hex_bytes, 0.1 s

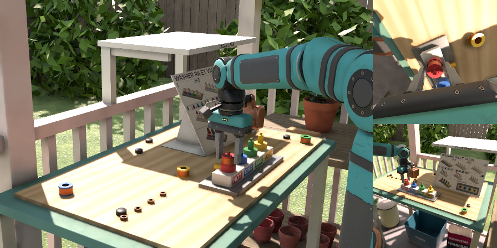R 121 424 1180, 0 100 -1, -77 1 64, 48. Base. Camera 517, 1 27 96, 100 -2 0

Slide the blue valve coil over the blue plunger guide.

84D84177B800800800909800800800
